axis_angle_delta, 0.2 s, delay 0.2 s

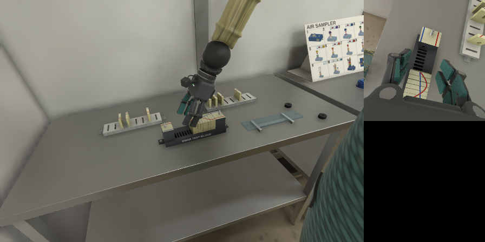R 602 -155 90, 28 40 -88, 82 -57 0, 66. Base. Camera 232 259 457, 57 -59 -57, -76 -64 -10

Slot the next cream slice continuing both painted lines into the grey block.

position: 2.1 -7.1 2.4; rotation: -0.99 -0.17 0.00 0.2
base: 0.0 0.0 0.0
